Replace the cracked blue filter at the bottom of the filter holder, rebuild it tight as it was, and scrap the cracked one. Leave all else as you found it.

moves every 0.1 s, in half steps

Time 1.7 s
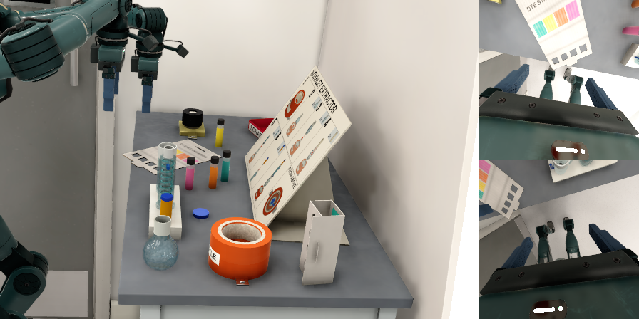C523 R443615588500600501509501400110e424572516 L456635645500600500510500400110e411589703

hold
R500494500 L500494500
R500480500e500482500 L500480500e500482500
R500464500e500464500 L500464500e500464500
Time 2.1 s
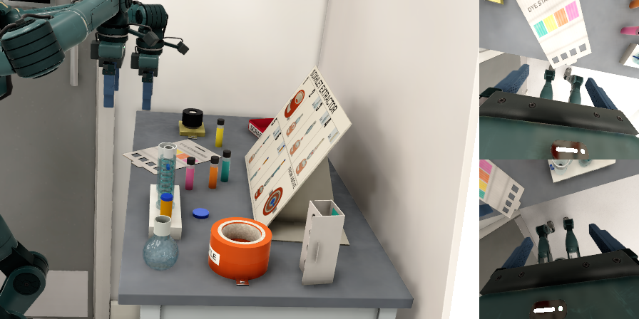C523 R444611588500600501509501400110e424570516 L456632645500600500510500400110e411588703

R500456500e500456500 L500456500e500456500
R500458500e500458500 L500458500e500458500
R500466500e500462500 L500466500e500462500
R500484500e500478500 L500484500e502478500
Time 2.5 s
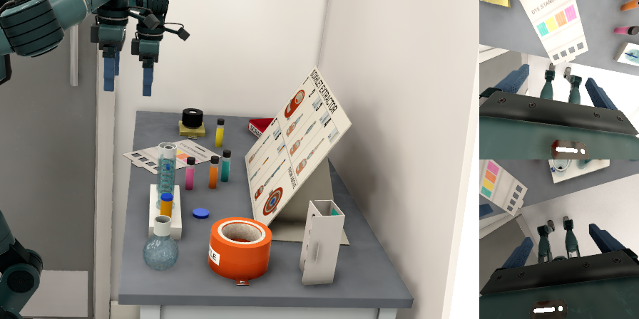C523 R443603588500600501509501400110e423561516 L456624645500600500510500400110e411579703

L500496500
hold
hold
hold
hold
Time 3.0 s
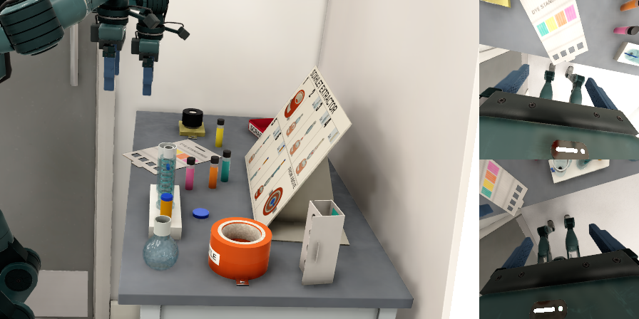C523 R443603588500600501509501400110e424560516 L456624645500600500510500400110e411578703

B504498497
B513493492
B524487485
B534482479
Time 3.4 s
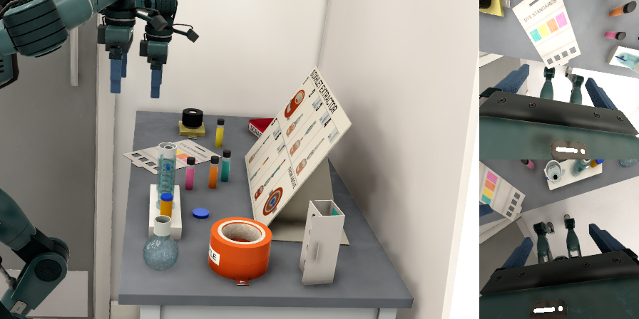C523 R450603582501600501506501400110e427560511 L465624638500600500506500400110e419578699

B542477474
B548473469
B553470466
B555469465
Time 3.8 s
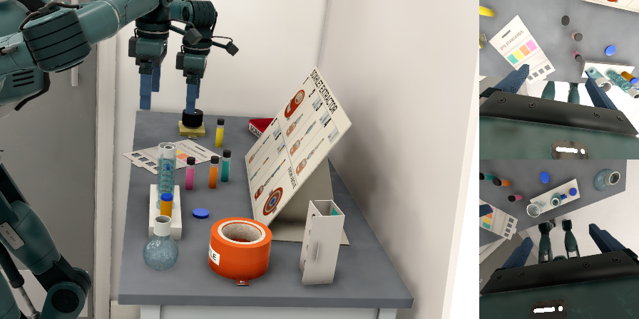C523 R471603561500600501496501400110e440560494 L490624615500600500497500400110e449578682

B556469464
B554469465
B552471467
B545475471
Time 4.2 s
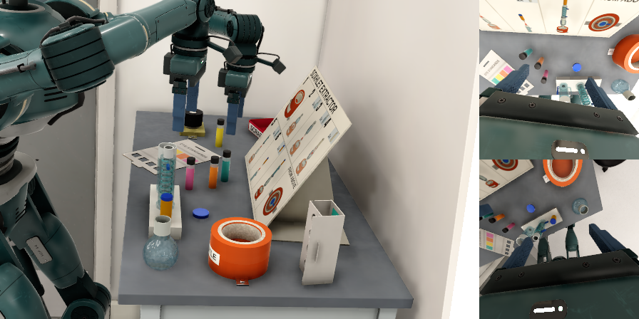C523 R490603536500600501486501401110e453560473 L515624588500600500486500401110e482578659

B539479475
B529484481
B520489487
B509495494
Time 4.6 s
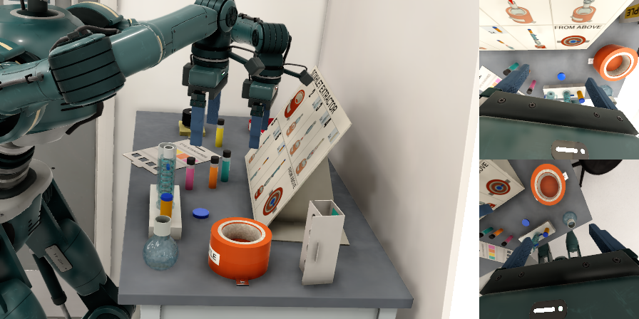C523 R499603523500600501481501402110e459560460 L527624573500600500481500402110e499578643

hold
hold
hold
hold
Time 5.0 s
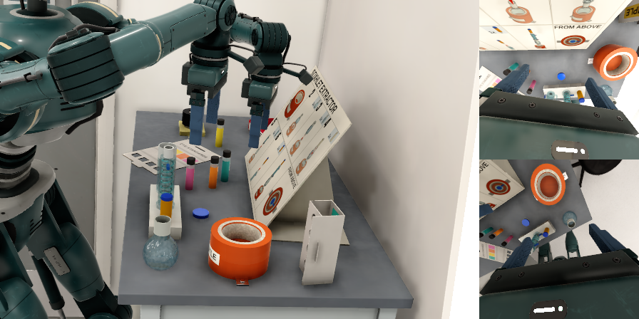C523 R498603523501600501481501402110e459560460 L526624574500600500481500402110e500578643

R490502488 L495504515500504500500
R473504477 L488506536500510500496
R452506459 L479510563500518500500
R435508442 L473514585500524500496
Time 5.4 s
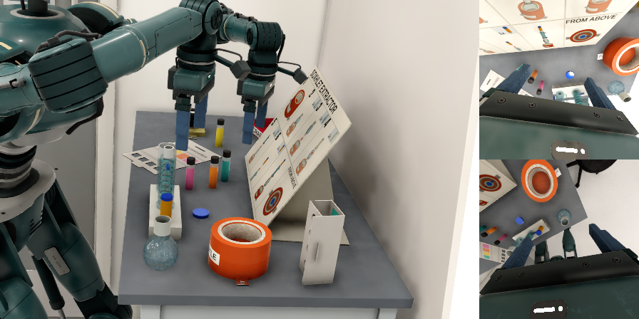C523 R491604516501600501481501402110e454562454 L523626584500600500471500404104e497579651

R426508433 L469516598500528500500
R424508432 L466516602500528500497
R422510432e414522443 L466518604502528500500e433512586
R422510432e409528450 L466516602502528502497
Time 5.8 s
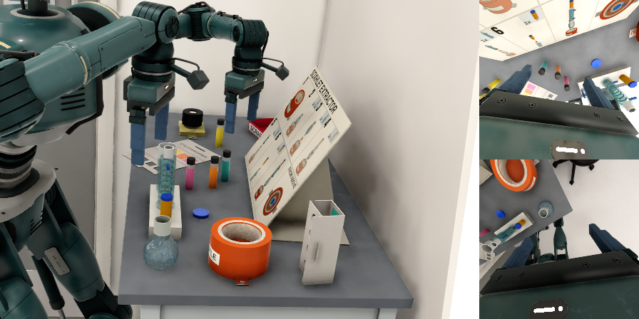C523 R474606502501600501481501402110e437567440 L516629606501600500452500412098e485583671

R423510430e404534457 L469516600500528502500
R423510430 L468518602500528500500
R424510432 L466516602500528500500
R430510437497500504500 L466516602502528500495
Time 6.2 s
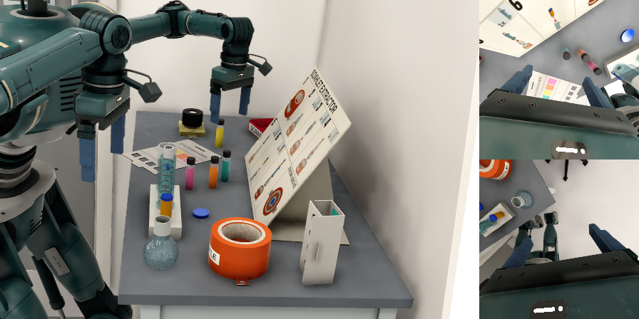C523 R458609487501600501481501402110e414576432 L508633629500600499434500425094e466587687

R445508452 L468518602502528500500
R467504470 L469518600500528500500
R484500485 L468518602500530500500
R495500495 L466516602502530500495
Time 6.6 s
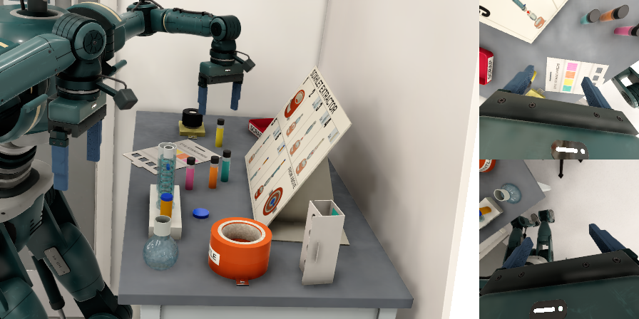C523 R451610481500600500481500402110e403582430 L501636651501600500419500441089e444589696

R500500498500500500500 L469516600502528500500
Re500500500 L468518602500528500497e415510508
L467518600500528500500
L466518602500530500500
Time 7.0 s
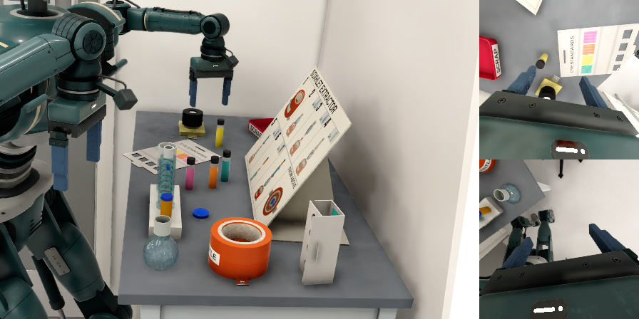C523 R451610481500600500481500402110e403582430 L494640673500600499409500459085e425591698

L467516600502528500500
L468516602502528500495
L469516600500528500500e457506493
L470516594500528500500e463508494
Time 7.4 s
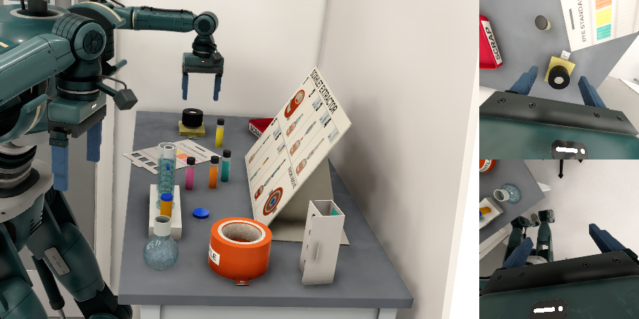C523 R451610481500600500481500402110e403582430 L487644695500600499402500479080e413591696

L478512571502522500500
L486508544502514500500
R500500500 L492504521
hold
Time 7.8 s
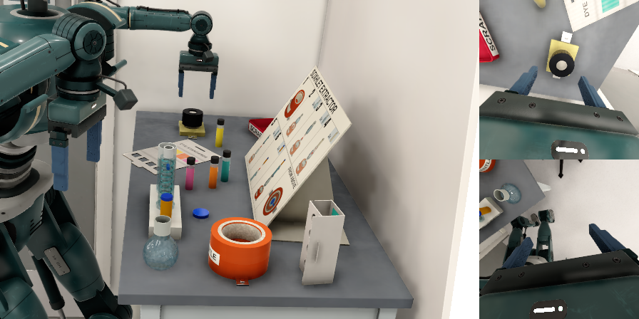C523 R451610481500600500481500402110e403582430 L484645704500600500401500488080e410591696

hold
hold
L500498500500518500500
L498498502500540500500
L498498502500564498500
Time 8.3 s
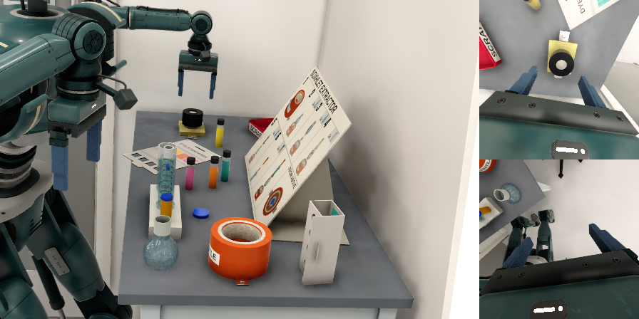C523 R451610481500600500481500402110e403582430 L484645704499600500400499502080e410591696

L498498500500582498500e494502499
L498496500500592500500
L498496500500594500500
L498496500500594498500e500504498
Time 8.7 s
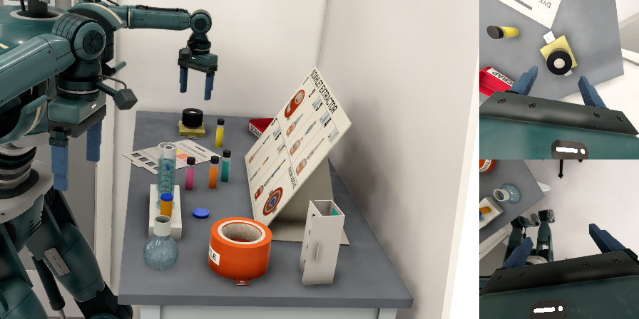C523 R451610481500600500481500402110e403583430 L483644704500600500423500563080e409591696

L498496500500590498500
L500498500500572500500
L500498502500550500500
L500498500500528500500
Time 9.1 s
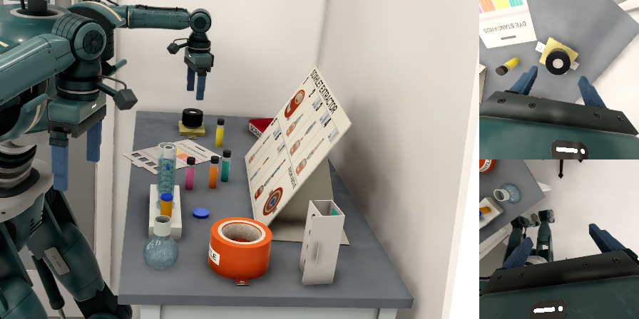C523 R451610481500600500481500402110e403582430 L483644704500600500467500594080e409591696

hold
L500500500
hold
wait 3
L498500500
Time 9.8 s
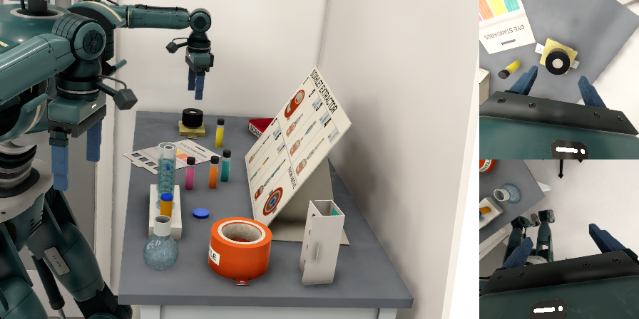C523 R451610481500600500481500402110e403582430 L483644704500600500470500595080e409591696

hold
hold
hold
L500514498500500500497
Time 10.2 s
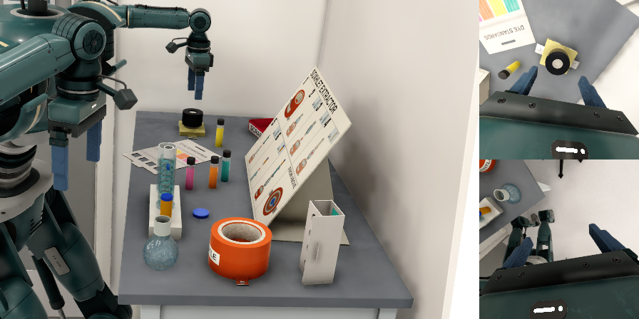C523 R451610481500600500481500402110e403582430 L483644704500600500470500595079e409591696

L499530496500500500492
L499546496e496506499
Re502502500 L499558494e498508500
L501556496e500504500
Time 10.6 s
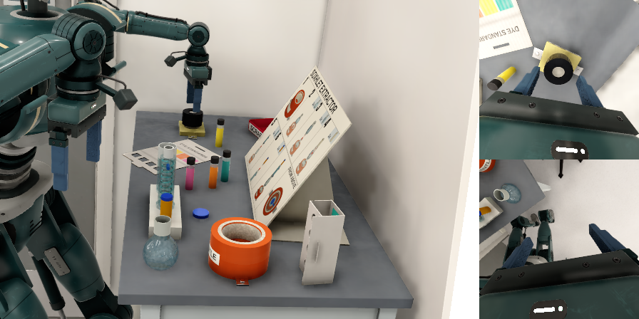C523 R451610481500600500481500402110e403583430 L482654703500600500470500596072e409592696

L500546498e502500500
L500538500e504502501
L500530500
L500518500
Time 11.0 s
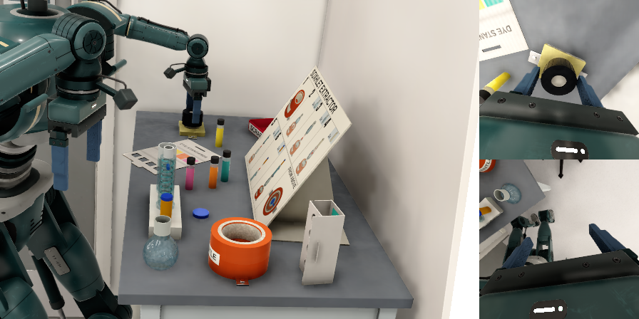C523 R451610481500600500481500402110e403582430 L482662702500600500470500596072e410592696

hold
hold
L500498500500500500481
hold
hold
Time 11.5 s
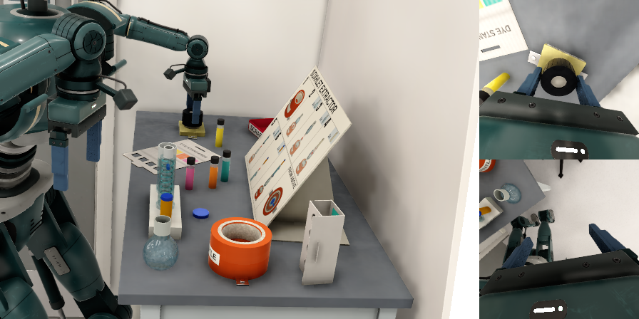C523 R451610481500600500481500402110e403582430 L482662702500600500470500596060e410592696

hold
L500500502500496500500
L500500502500478500500
L500500502500456500492
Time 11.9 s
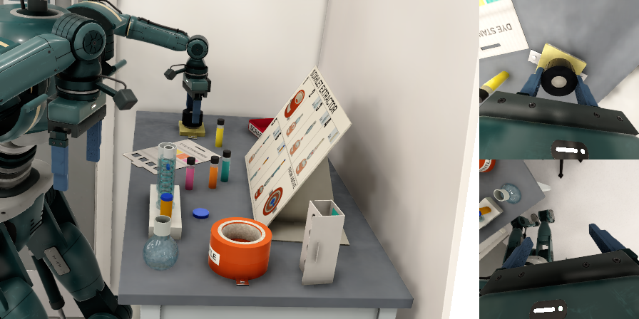C523 R451610481500600500481500402110e403582430 L482662702500600500464500593058e410592696

L500500502500426500500e498504500
L500500502500404500500
L500500502500392500500e496504499
L500500502500388500500
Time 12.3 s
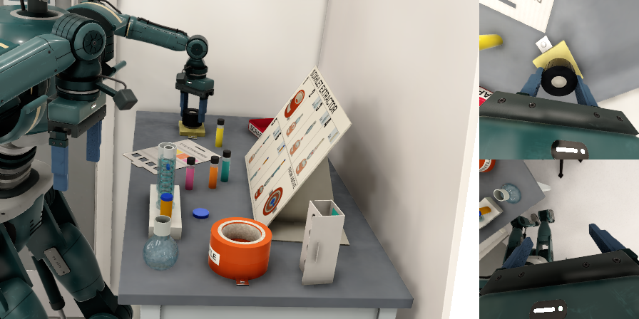C523 R451610481500600500481500402110e403583430 L482662702500600500415500552058e410592696

L500500502500390502500e498504500
L500500502500390502500
L500500502500388502500e498504500
L500500502498390502500
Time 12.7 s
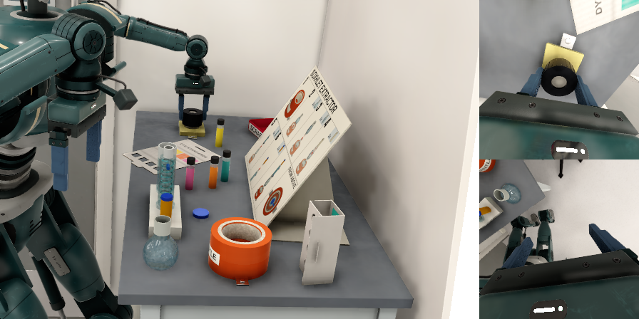C523 R451610481500600500481500402110e403583430 L482662702501600501404501473058e409593696

L500500502498392502500e498504500
L500500502498392502500
L500500502498390502500e498506500
Re498492502 L498500502498390502500
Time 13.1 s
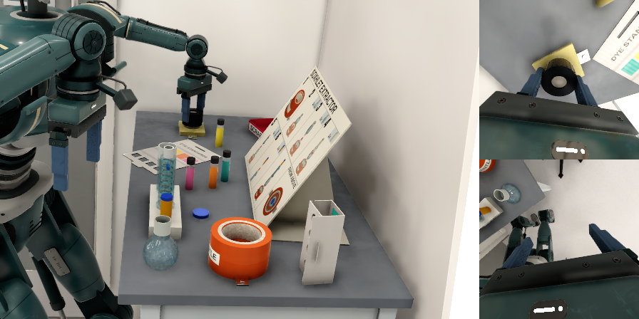C523 R451610481500600500481500402110e403583430 L482662702501600501454501411058e409594696

L498500502498390502500e500506500
L498500500498390502500
L500500500498390502500e496508499
L500498500496390499500
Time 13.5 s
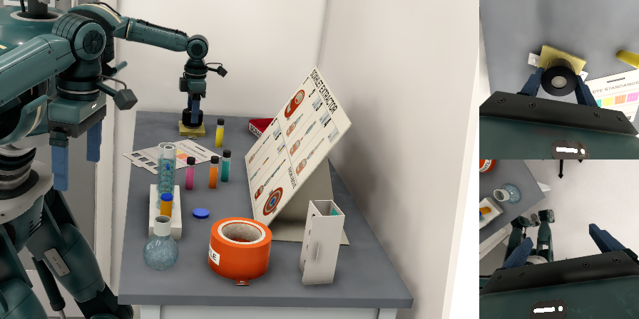C523 R451610481500600500481500402110e403583430 L482662702500600502533501406058e409594696

L498498500496390499500e500510498
L498498500496392499500
L500498500496390499500
L500498500496390499500e496508499
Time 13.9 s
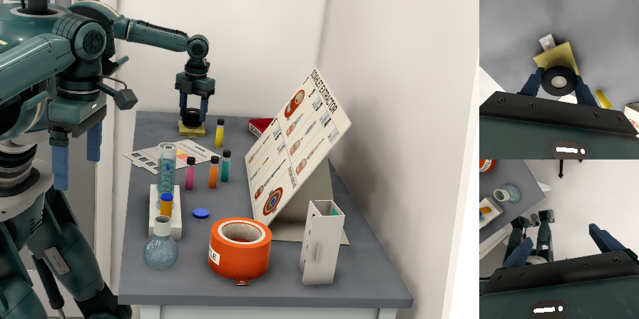C523 R451610481500600500481500402110e402582430 L482662702499600501592501460058e410595695

L500498500498390498500
L500498500498390498500e492506499
L500498500498392498500
L500498500498392498500e496512497
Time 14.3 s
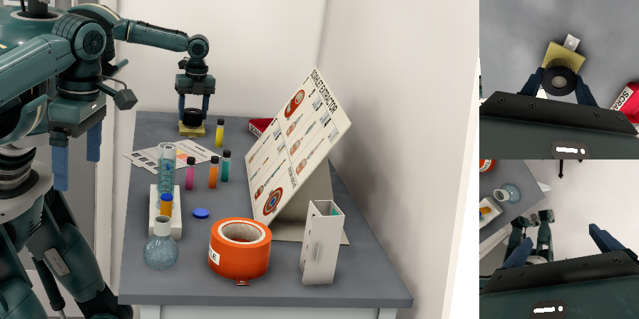C523 R451610481500600500481500402110e403583430 L482662702499600500592501540058e409596696

L500498500500390498500
L500498500500396498500
L500498502500416498500e494504499
L500498502500440498500
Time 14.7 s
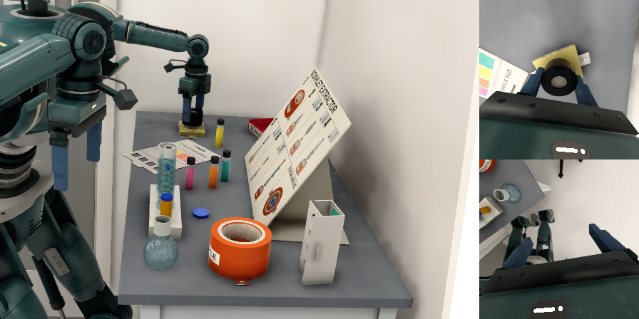C523 R451610481500600500481500402110e403582430 L482662702500600500540500592058e409597695

L500498502500470498500
L500498502500490498500
hold
hold
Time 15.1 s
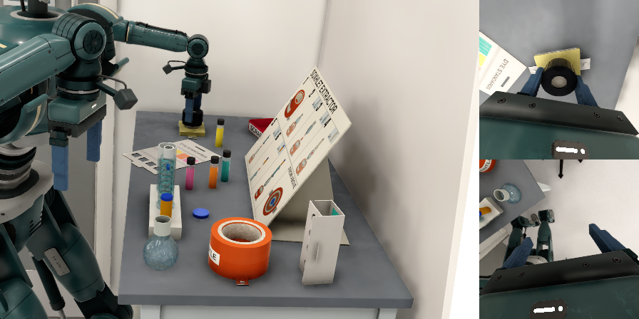C523 R451610481500600500481500402110e403583430 L482662702500600500526500596058e409597695

L500498502500522498510
L500498502500546498509e496504497
L500500500500574498500
L500502498500598500500
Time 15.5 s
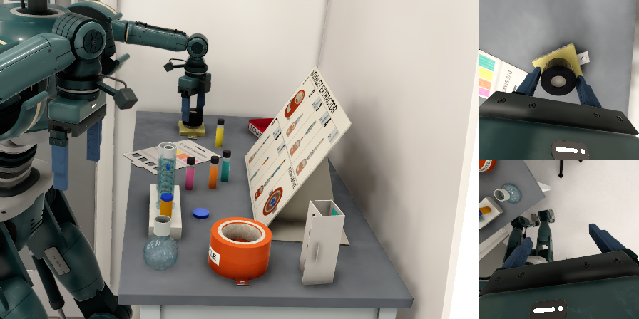C523 R451610481500600500481500402110e402582430 L482662703500600500556500583067e409597695

L500502498500608500500e502496502
L500500500500608498500
L500498500500608500500e498500500
L500498500500608500500
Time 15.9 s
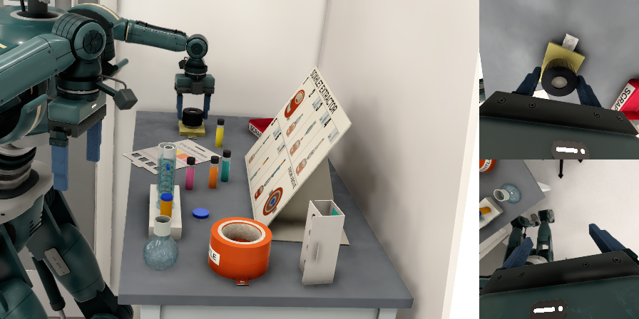C523 R451609481500600500481500402110e403582430 L482662702500600500599500516067e409596695

L500502500500610500500
L500502500500608500500e502500500
L500500500500608498500
L500500500500610498500
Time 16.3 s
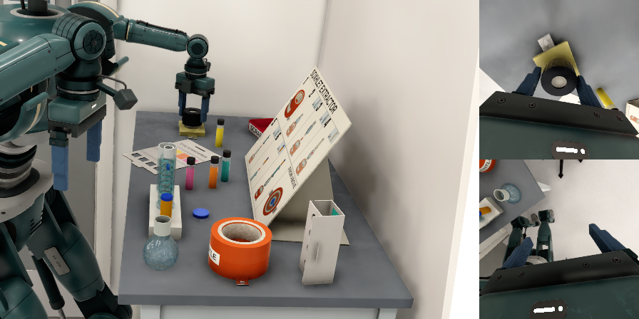C523 R451610481500600500481500402110e403582430 L482662702500600500579500439067e409595695

L500500500502610500500e504498501
L500500500502608500500
L500500500500610500500
L500500500500608500500e502498500
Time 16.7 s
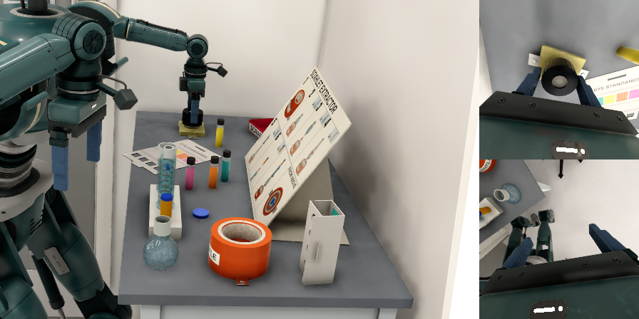C523 R451610481500600500481500402110e402582430 L482662703500600500509500400067e409594696

L500500500500608500500
L500500500500608500500
L500500500500610498500e502500500
L500500500500608498500
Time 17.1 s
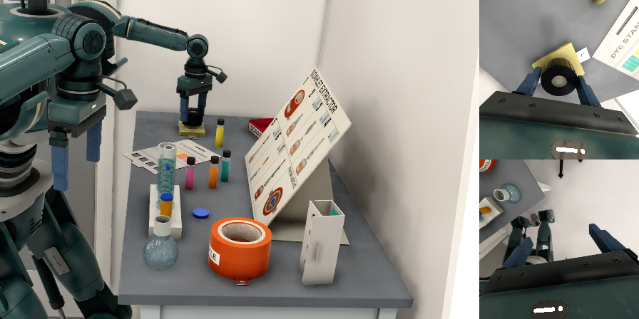C523 R451610481500600500481500402110e402582430 L482662702500600500434500425067e409593696

L500498500500610500500
L500500500502608500500e504498501
L500500500500608498500
L500500500500608500500
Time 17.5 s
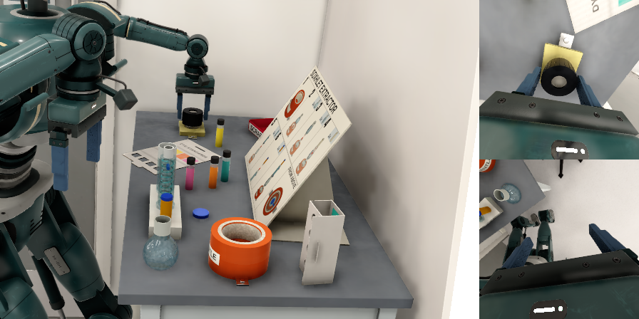C523 R451610481500600500481500402110e403582430 L482662702500600500400500498067e409593696

L500500500502608500500e502498500
L502500500500610498500
L500500500500608500500
L500500500500602500500e498498500
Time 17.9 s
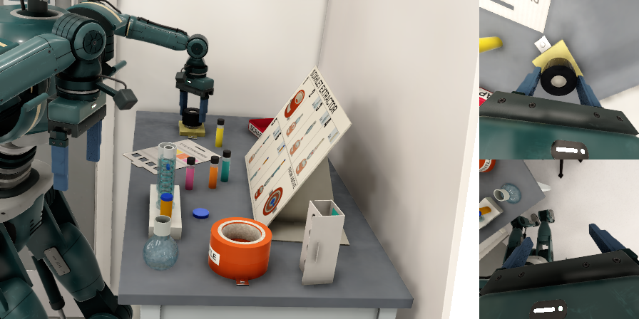C523 R451610481500600500481500402110e403582430 L482662703500600500430500571067e410592696

L500500500500586500500
L500500500500556500488
L500500500500510500500
L500500500500466500500
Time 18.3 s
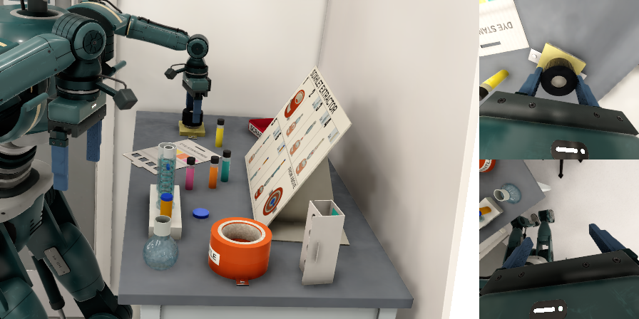C523 R451610481500600500481500402110e403582430 L482662702500600500464500593060e410591696

L500500500500428500500e494504499
L500500500500404500493
L500500500500392500500e498506500
L500500500500392500500
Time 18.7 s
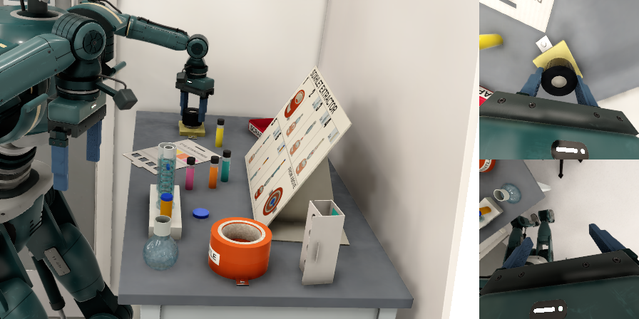C523 R451610481500600500481500402110e403583430 L482662702500600500415500552059e410592696

L500500500500390500500e496504499
L500498500500390500500
L500498500498392500500e498508498
L500498500498392500500
